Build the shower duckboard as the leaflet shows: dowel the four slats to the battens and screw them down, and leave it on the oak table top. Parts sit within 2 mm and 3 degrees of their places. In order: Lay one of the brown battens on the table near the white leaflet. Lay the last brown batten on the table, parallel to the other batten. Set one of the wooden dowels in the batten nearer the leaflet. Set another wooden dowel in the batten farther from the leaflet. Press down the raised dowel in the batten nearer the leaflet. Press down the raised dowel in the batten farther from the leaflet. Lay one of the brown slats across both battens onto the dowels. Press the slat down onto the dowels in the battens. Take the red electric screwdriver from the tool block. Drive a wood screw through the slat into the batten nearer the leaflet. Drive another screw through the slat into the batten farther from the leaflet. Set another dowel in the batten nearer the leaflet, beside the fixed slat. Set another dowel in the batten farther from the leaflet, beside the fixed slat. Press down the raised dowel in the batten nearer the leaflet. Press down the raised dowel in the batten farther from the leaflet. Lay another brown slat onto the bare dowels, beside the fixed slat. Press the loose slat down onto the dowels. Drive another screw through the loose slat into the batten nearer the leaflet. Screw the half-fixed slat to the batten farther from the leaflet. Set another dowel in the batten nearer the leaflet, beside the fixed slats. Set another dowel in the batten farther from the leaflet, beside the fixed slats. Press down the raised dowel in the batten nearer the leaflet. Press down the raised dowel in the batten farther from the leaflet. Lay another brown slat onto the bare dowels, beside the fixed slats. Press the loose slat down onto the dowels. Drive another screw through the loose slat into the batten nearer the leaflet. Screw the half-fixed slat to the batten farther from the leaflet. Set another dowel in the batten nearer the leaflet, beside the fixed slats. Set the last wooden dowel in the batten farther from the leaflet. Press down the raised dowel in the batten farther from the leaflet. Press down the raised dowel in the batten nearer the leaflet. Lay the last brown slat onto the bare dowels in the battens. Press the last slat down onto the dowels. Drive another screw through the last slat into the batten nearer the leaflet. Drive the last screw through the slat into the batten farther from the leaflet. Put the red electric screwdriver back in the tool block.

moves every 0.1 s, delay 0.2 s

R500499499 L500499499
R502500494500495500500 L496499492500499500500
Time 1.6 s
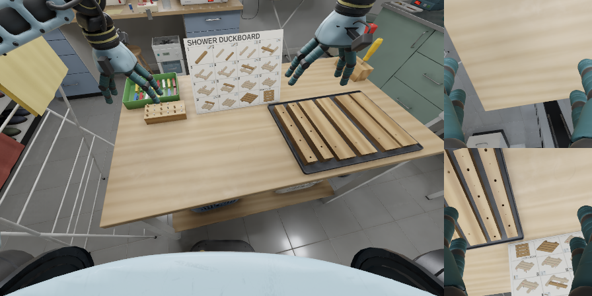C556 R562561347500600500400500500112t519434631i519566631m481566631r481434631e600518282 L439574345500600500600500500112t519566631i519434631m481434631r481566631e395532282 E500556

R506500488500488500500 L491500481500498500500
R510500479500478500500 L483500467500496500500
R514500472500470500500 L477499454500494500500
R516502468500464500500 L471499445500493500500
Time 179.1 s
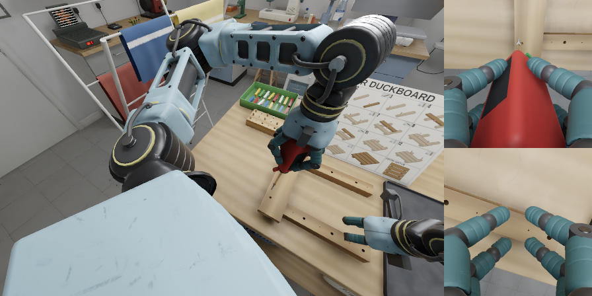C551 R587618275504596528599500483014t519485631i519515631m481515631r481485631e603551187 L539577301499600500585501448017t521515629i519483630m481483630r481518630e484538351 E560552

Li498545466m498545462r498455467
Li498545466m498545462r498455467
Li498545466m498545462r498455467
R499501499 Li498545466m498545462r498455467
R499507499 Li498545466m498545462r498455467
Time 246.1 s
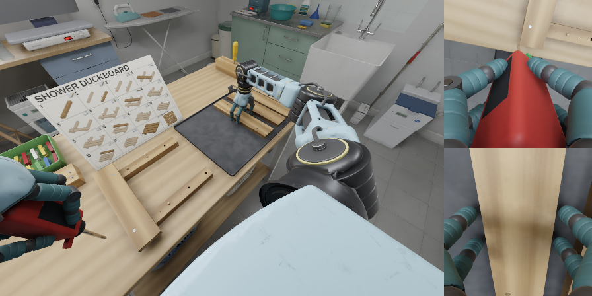C551 R524632406500600499569500572078t519453631i519547631m481547631r481453631e561569339 L438564265500600500554500584017t521516629i519483630m481484629r481518630e394529206 E454552

Rt500505500i500496500m500496500r500504500
Rt500505500i500496500m500496500r500504500
Rt500505500i500496500m500496500r500504500
Rt500501500i500495500m500500499r500504500
Ri500501500m500501500r500504500
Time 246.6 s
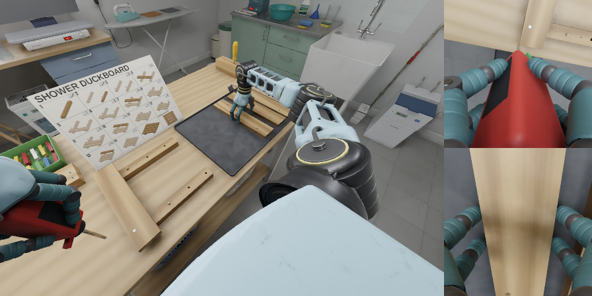C551 R524632406500600499569500572068t519459631i519543631m481543631r481458631e561569339 L438564265500600500554500584017t521516629i519483630m481484629r481518630e394529206 E454552

Rt500506500i500492500m500491500r500508500
Rt500518498i500475497m500474497r500524496
Rt500527494i500459489m500460490r500538489
Rt500529493i500456487m500457488r500542487
hold
Rm500457487
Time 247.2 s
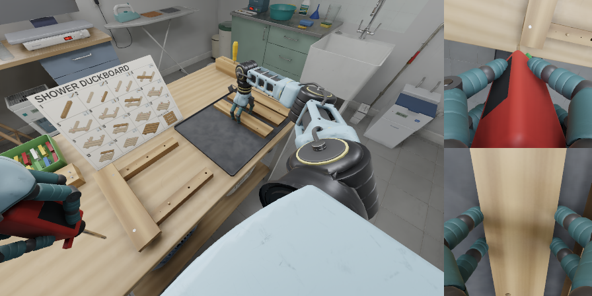C551 R524632406500600499569500572063t519462631i519541631m481541631r481462631e561569339 L438564265500600500554500584017t521516629i519483630m481484629r481518630e394529206 E454552

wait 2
R500487498
R498475496
R490467489
R481466479
R469467466
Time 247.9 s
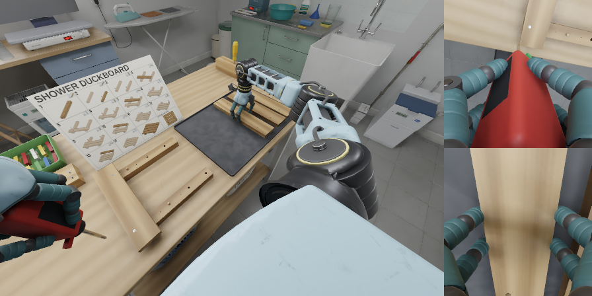C551 R524629405500600499569500572063t519462631i519541631m481541631r481462631e562568338 L438564265500600500554500584017t521516629i519483630m481484629r481518630e394529206 E454552

R459469456
R453470450
R451471448
R449474447
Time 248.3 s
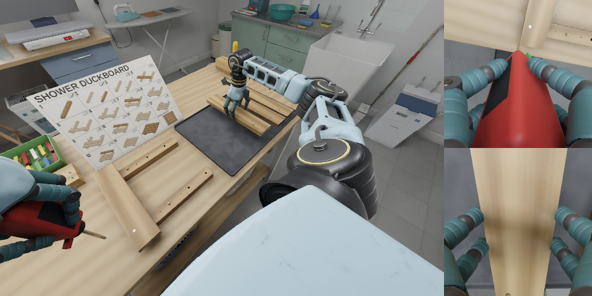C551 R513617394500600500569500572063t519462631i519541631m481541631r481462631e566564338 L438564265500600500554500584017t521516629i519483630m481484629r481518630e394529206 E454552

R448478447
R447484446e476506507
R447490445
R446494444
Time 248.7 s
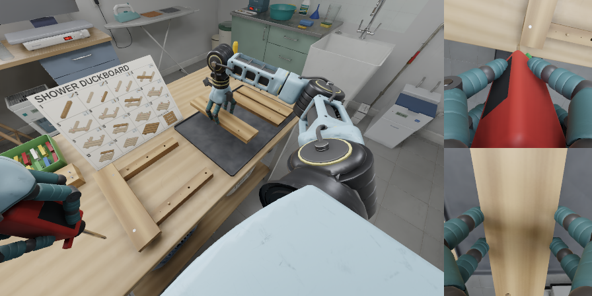C551 R497609378500600500569500572063t519462631i519541631m481541631r481462631e563565339 L438564265500600500554500584017t521516629i519483630m481484629r481518630e394529206 E454552

R446497443
R446498443e456509505
R446498444e453506503
R447501444e451499502
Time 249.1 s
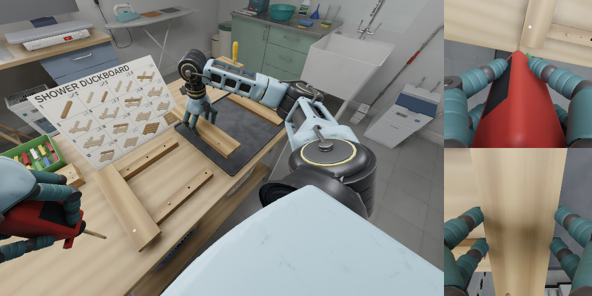C551 R476607357500600500569500572063t519462631i519541631m481541631r481462631e548569342 L438564265500600500554500584017t521516629i519483630m481484629r481518630e394529206 E454552

R447504445e450498499
R448510445
R449514446
R450517447
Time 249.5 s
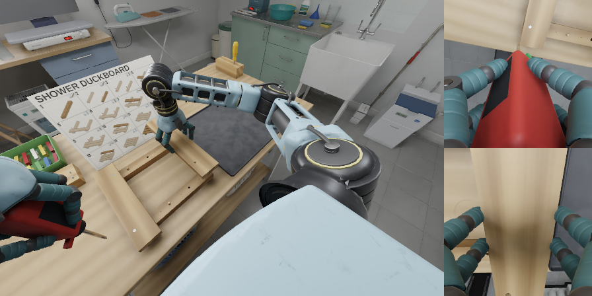C551 R460608340501600500570500572063t519462631i519541631m481541631r481462631e535569342 L438564265500600500554500584017t521516629i519483630m481484629r481518630e394529206 E454552

R451518449
R457517454
R464515461 Li500544468m500545458r500456470
R473511471
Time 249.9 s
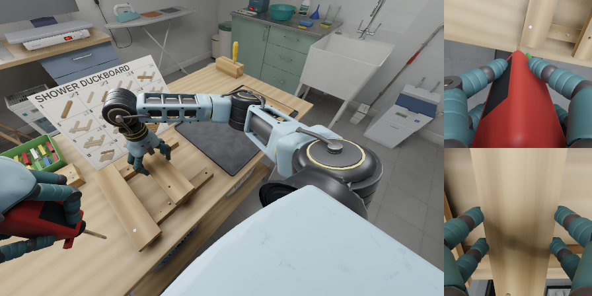C551 R440615320501600500569500572063t519462631i519541631m481541631r481462631e512573335 L439564265500600500554500584017t521516629i519483630m481484629r481518630e394529206 E454552

R482507479
R491503489500501501500
hold
R500499499
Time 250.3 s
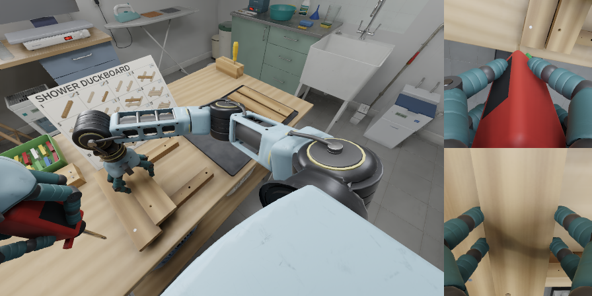C551 R431619310501600500569500572063t519462631i519541631m481541631r481462631e504574330 L439564265500600500554500584016t521516629i519483630m481484629r481518630e395529207 E454552

hold
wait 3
R502499500
hold
R502499500
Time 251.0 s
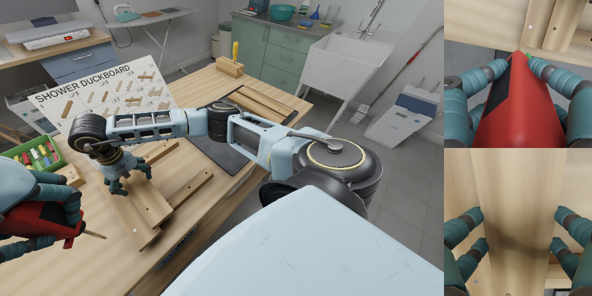C551 R430619310500600500570500571063t519462631i519541631m481541631r481462631e503574330 L439564265500600500554500584016t521516629i519483630m481484629r481518630e394529206 E454552

hold
hold
R509500502497500502500
R516502505494499504500
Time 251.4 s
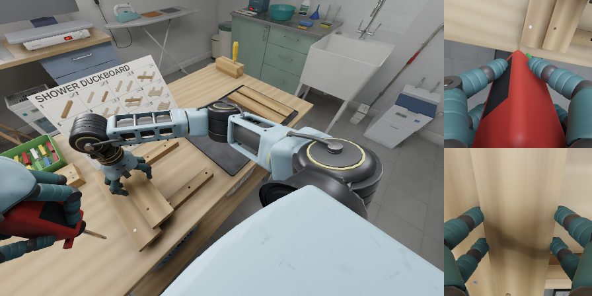C551 R430620310500600500570500571063t519462631i519541631m481541631r481462631e504574330 L439564265500600500554500584016t521516629i519483630m481484629r481518630e394529206 E454552

R518503506493499505500
R515504505494499504500
R510506502
R505506501498500501500
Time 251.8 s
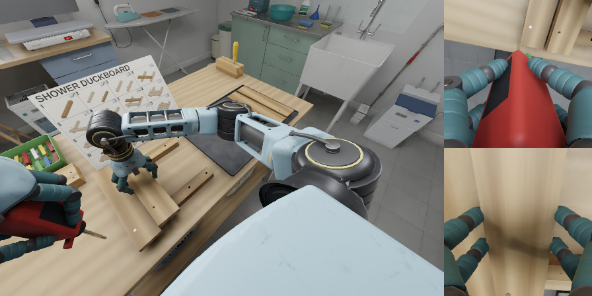C551 R434621311496600493569508572063t519462631i519541631m481541631r481462631e510576333 L439564265500600500554500584016t521516629i519483630m481484629r481518630e394529206 E454552

R502504499
hold
hold
hold
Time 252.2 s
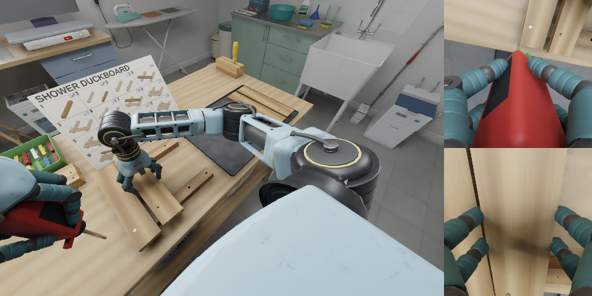C551 R436623312494599491569511572063t519462631i519541631m481541631r481462631e513578334 L439564265500600500554500584016t521516629i519483630m481484629r481518630e394529206 E454552

R501500500501500500500
R501502500501501500500
R501504499
R501504499
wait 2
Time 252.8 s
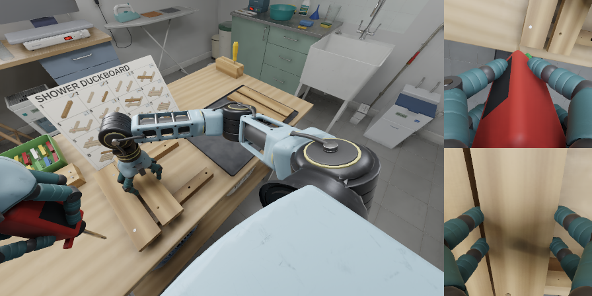C551 R436624312494599491570510571063t519462631i519541631m481541631r481462631e513578334 L439564265500600500554500584016t521516629i519483630m481484629r481518630e394529206 E454552

hold
hold
hold
R501499500
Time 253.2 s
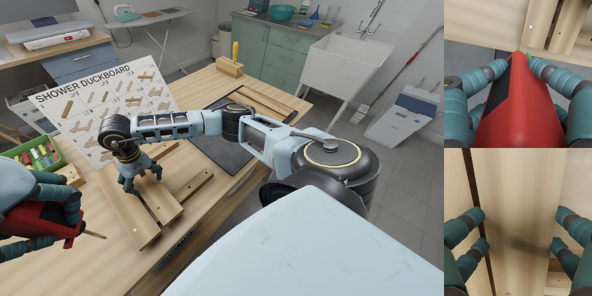C551 R436625312496600493569508572063t519462631i519541631m481541631r481462631e513578334 L439564266500600500554500584016t521516629i519483630m481484629r481518630e394529207 E454552

Rt500521497i500467493m500467493r500532493
Rt500507499i500488499m500488499r500511499
Rt500499500i500501500m500501500r500499500
Rt500497500i500503500m500503500r500497500
Rt500496500i500505500m500505500r500496500
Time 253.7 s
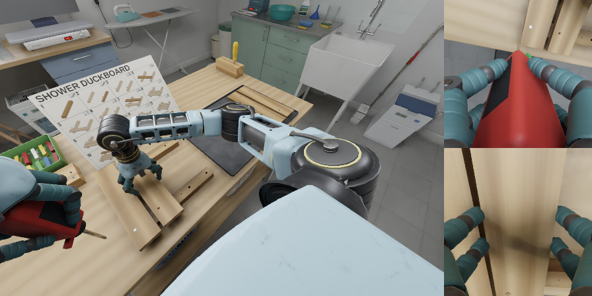C551 R436625312496600493569508572064t519461631i519541631m481541631r481461631e512578334 L438564266500600500554500584016t521516629i519483630m481484629r481518630e394529207 E454552

Rt500494500i500506500m500506500r500494500
Ri500503500m500503500
Rt500498500i500501500m500501500r500498500
Ri500499500m500499500
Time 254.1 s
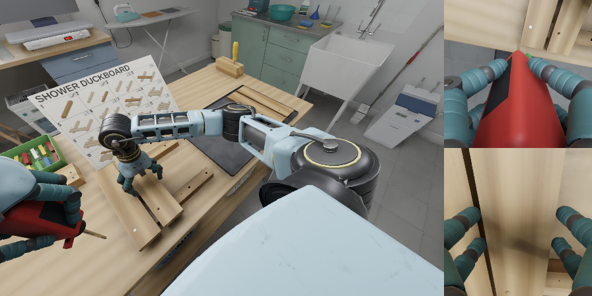C551 R436625312495600492570510571074t519456631i519546631m481546631r481456631e513578334 L438564265500600500554500584016t521516629i519483630m481484629r481518630e394529207 E454552

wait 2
R501494499
R502489499
R502485498
R503484498
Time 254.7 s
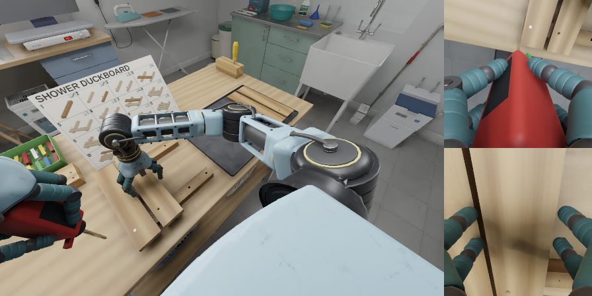C551 R436624312494599491570510571077t519453631i519546631m481547631r481454631e513578334 L438564265500600500554500584016t521516629i519483630m481484629r481518630e394529206 E454552

R506486495501500500500
R510489491
R515493487502500499500
R519497484502500498500t500507500i500494500m500494500r500505500
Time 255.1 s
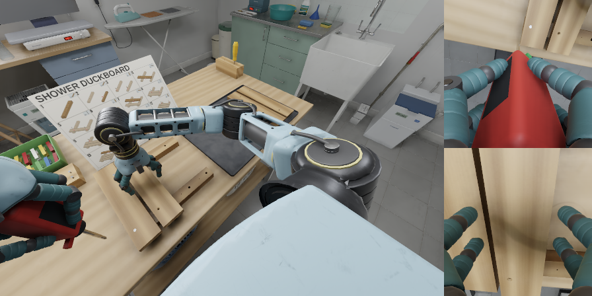C551 R437619311494599492570510571077t519453631i519546631m481547631r481454631e513576335 L439564265500600500554500584016t521516629i519483630m481484629r481518630e394529207 E454552

R522499480502500498500t500513500i500488500m500488500r500511500
R524500479502499498500t500513500i500488500m500488500r500511500e507507500
R524500479503499498500t500512500i500488500m500488500r500511500e506506500
R522500480503500498500t500511500i500488500m500488500r500512500e505500502
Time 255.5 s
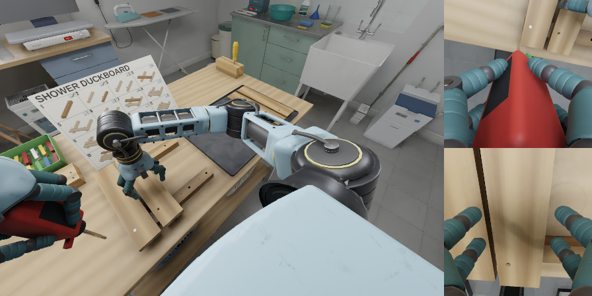C551 R443618305495600495570507571060t519463631i519539631m481539631r481460631e517577336 L438564265500600500554500584016t521516629i519483630m481484629r481518630e394529207 E454552

R520500482502500498500t500505500i500493500m500490500r500511500e503492504
R519501483501500498500t500504500i500495500m500495500r500506500
R516500486501500498500i500496499m500496499r500504499
R514501487501500498500t500511497i500483495m500485495r500516495
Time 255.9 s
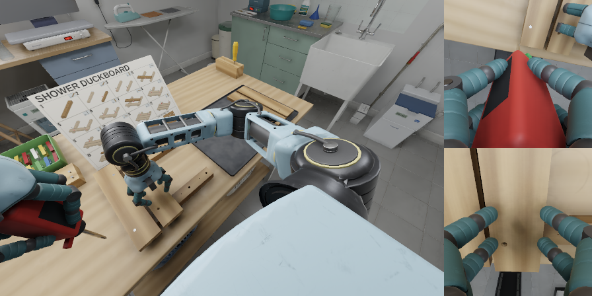C551 R450618300497600498570504572039t519474631i519528631m481528631r481472632e518577337 L438564266500600500554500584016t521516629i519483630m481484629r481518630e394529207 E454552

R511502490t500504499i500492498m500492498r500509498
R509504492501500499500t500498501i500502501m500502501r500498501
R506506494t500495502
R504507496
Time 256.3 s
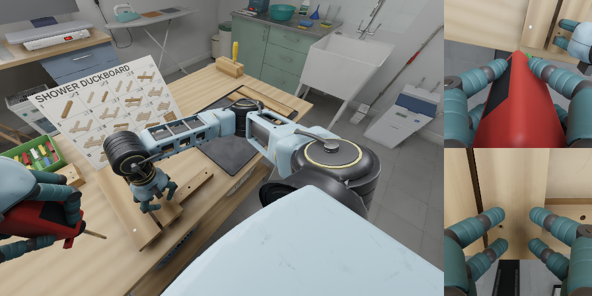C551 R455618295499600499570501572020t519481629i519517629m481517629r481483629e519576337 L438564266500600500554500584016t521516629i519483630m481484629r481518630e394529207 E454552

R503506498
R502506499
R502507499
R501509499
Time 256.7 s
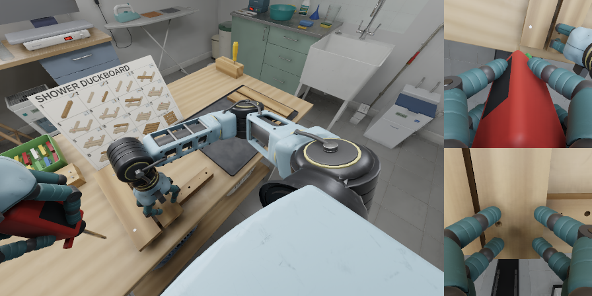C551 R457621294499600500570501572032t519476631i519524631m481523631r481476631e519578337 L438564266500600500554500584016t521516629i519483630m481484629r481518630e394529207 E454552

R501509499
R501511499
R501513500
R501515500r500499500
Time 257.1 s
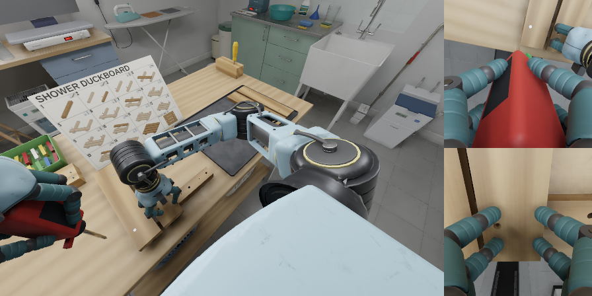C551 R457623294499600500570501572032t519476631i519524631m481524631r481476631e520578337 L438564266500600500554500584016t521516629i519483630m481484629r481518630e394529207 E454552

R501514500
hold
Ri500500501
hold
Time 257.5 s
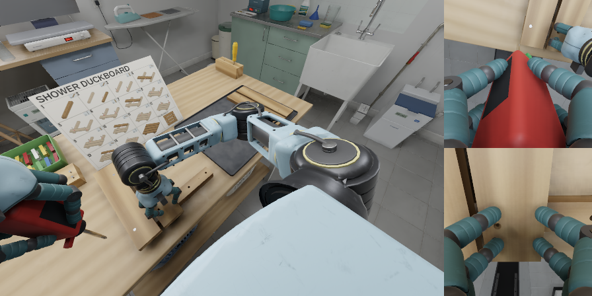C551 R456624294498600501570501572032t519476631i519524630m481524630r481476631e519579337 L438564266500600500554500584016t521516629i519483630m481484629r481518630e393529207 E454552

Rm500500502
R501511500m500500501
R501503500i500501501m500501501
R500494500t500498501i500502501m500502501r500498501
R496485503500500500500m500503501r500497501
R490477509501500501500t500497500i500502500m500502500
